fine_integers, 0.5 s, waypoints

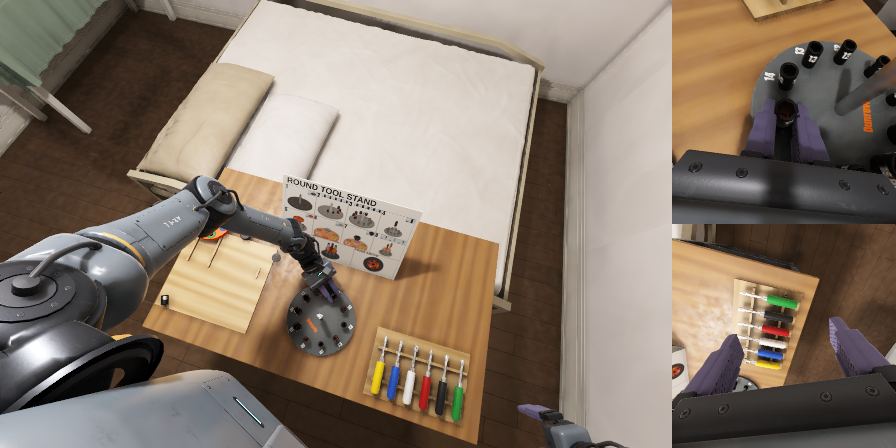R 300 -400 318, 0 0 -100, -71 -71 0, 94. L 298 121 40, -20 -74 -65, -97 26 0, 21. Base. Camera 204 34 1013, 29 22 -93, 61 -79 0
29956,-39962,31829,-28993,12034,-4,9400,29787,12087,3980,14389,-18800,6645,2131,0,0,0

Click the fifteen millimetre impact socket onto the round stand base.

29970,-39983,31835,-28993,12034,-4,9400,29865,12149,3290,14450,-18821,6656,0,3,-3,0
